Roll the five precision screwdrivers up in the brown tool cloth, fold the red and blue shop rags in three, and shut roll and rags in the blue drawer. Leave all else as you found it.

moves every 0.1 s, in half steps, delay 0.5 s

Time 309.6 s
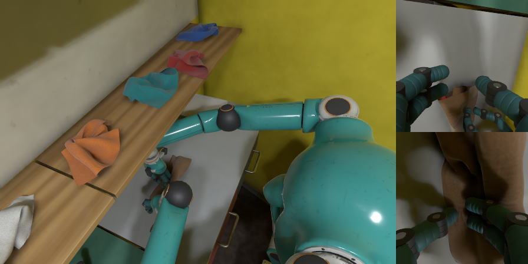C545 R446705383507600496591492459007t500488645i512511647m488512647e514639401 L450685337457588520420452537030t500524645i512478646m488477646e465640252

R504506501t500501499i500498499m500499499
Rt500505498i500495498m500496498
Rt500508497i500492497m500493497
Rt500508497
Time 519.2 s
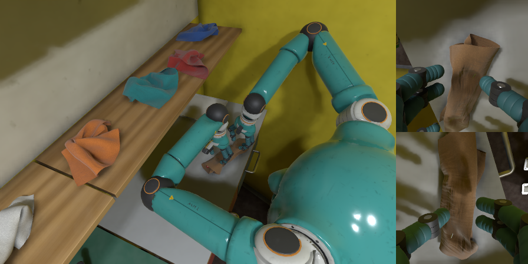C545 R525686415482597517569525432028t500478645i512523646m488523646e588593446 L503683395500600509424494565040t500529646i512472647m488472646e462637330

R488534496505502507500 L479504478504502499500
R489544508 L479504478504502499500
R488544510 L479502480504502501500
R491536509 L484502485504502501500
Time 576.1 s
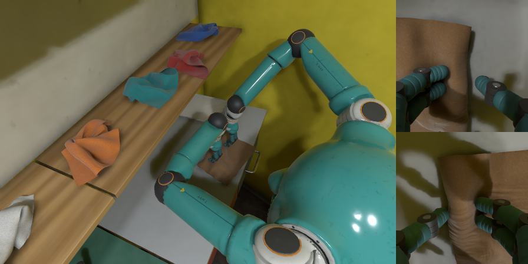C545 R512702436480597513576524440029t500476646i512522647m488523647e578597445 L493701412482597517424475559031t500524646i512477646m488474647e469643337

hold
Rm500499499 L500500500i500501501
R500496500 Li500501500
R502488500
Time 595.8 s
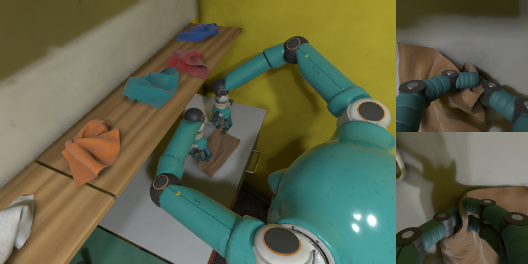C545 R511699449501600500582499443000t500492646i512509647m488509648e576604446 L484700406501600500418501557008t500518644i512510632m488475646e466642334

Li500503497
Li500503497
Li500503497
Lt500508501i500476514m500500502
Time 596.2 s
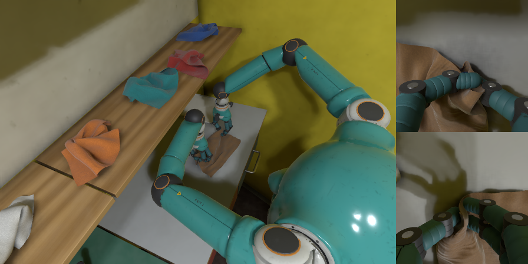C545 R512703449501600499582499443000t500492646i512509647m488509648e575606446 L484703407501600499418501557008t500517644i512511630m488475646e467643335

L498502500t500519501i500453518m500491502
L498500500t500522501i500447515m500485502
L498496500t500513500i500470505m500484501
L500490500t500504500i500491500m500494500
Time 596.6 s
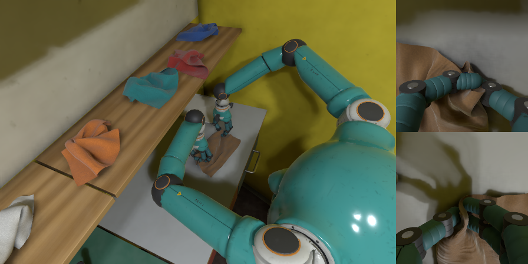C545 R512704450501600500582499443000t500492646i512509647m488509648e575606446 L485703407501600500418501557007t500517644i512511629m488476645e467643335

R500500500 L500488500
L500490500i500502500m500502500
L498490498
L498490498
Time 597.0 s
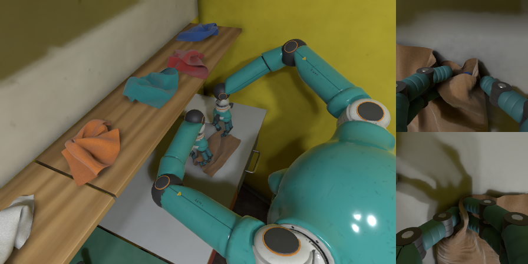C545 R512704450501600499582499443000t500492646i512509647m488509648e575606446 L484703407501600499418501557045t500533646i512473647m488469647e467643335

L498490498
L500492498
L500492498
L500490498
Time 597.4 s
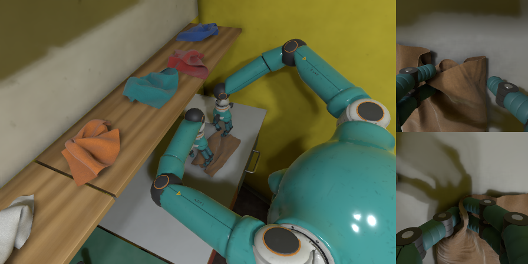C545 R512704450501600499582499443000t500492646i512509647m488509648e575606446 L484701407501600500418501557057t500537646i512463647m488463647e467642335

L498490500
L498490500
L498490498
L500490498
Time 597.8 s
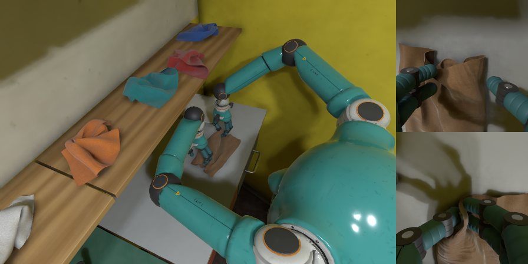C545 R512704450501600499582499443000t500492646i512509647m488509648e575606446 L484699406501600500418501557057t500537646i512464647m488464647e466641334

L500494498
L500496498
hold
hold
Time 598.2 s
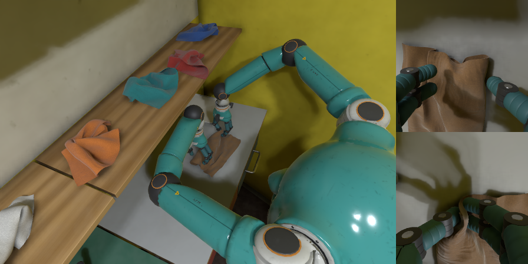C545 R512704450501600499582499443000t500492646i512509647m488509648e575606446 L484697406501600500418501557057t500537646i512464647m488464647e465640334

hold
R500496500500500502500 L501500506t500508500i500492500m500492500
R498492500499500504500 L504498511502500500500t500512500i500488500m500489500
R496486499501500506500 L508498513504500501500t500510500
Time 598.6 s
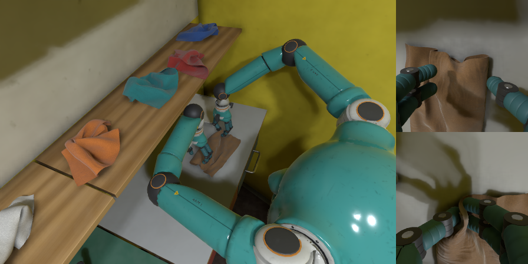C545 R512704450501600499582499443000t500492646i512509647m488509648e575606446 L484695406501600500418501557057t500537646i512464647m488464647e465639334

R496482497501500506500 L510498516504500501500
R498480498501500506500 L509498518504500503500
R498480500499500506500 L509498520506500503500
R496480499499500506500 L509500520
R496480497501500506500 L509498518504500501500
